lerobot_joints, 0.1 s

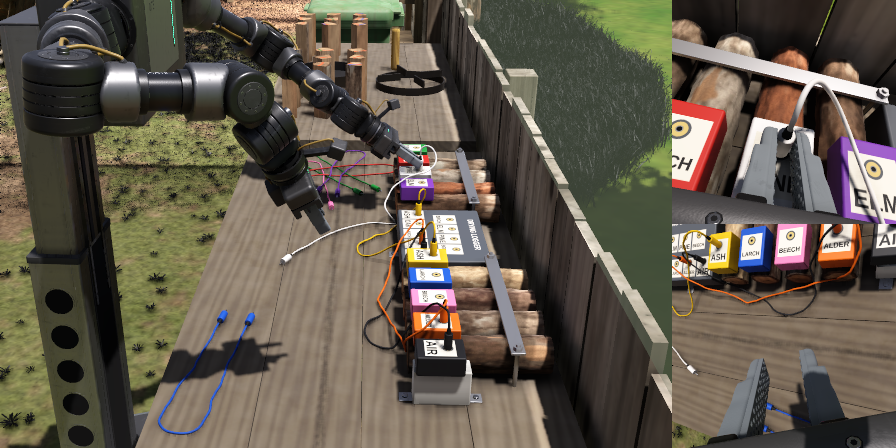R joints 101 79 -107 116 -52 7 -67, 478 -401 1144, 33 42 -85, 33 -89 -31, 27. L joints 45 48 -77 92 1 -44 -98, 658 343 973, 82 3 -58, 4 -100 0, 13. Torso joints 917. Base. Camera 590 -1634 1701, -6 91 -42, 100 7 0
{"right_j1.pos": 101.1, "right_j2.pos": 78.7, "right_j3.pos": -107.1, "right_j4.pos": 115.7, "right_j5.pos": -52.2, "right_j6.pos": 7.1, "right_j7.pos": -67.5, "right_grip.pos": 24, "left_j1.pos": 44.6, "left_j2.pos": 48.2, "left_j3.pos": -76.6, "left_j4.pos": 91.8, "left_j5.pos": 0.6, "left_j6.pos": -44.5, "left_j7.pos": -97.9, "left_grip.pos": 11, "t1.pos": 917.3, "forward.pos": 0.0, "left.pos": 0.0, "turn_left.pos": 0.0}

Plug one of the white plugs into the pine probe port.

{"right_j1.pos": 101.1, "right_j2.pos": 78.7, "right_j3.pos": -107.0, "right_j4.pos": 115.8, "right_j5.pos": -52.3, "right_j6.pos": 7.1, "right_j7.pos": -67.4, "right_grip.pos": 24, "left_j1.pos": 44.7, "left_j2.pos": 48.3, "left_j3.pos": -76.3, "left_j4.pos": 91.9, "left_j5.pos": -0.9, "left_j6.pos": -44.5, "left_j7.pos": -97.2, "left_grip.pos": 0, "t1.pos": 917.4, "forward.pos": 0.0, "left.pos": 0.0, "turn_left.pos": 0.0}
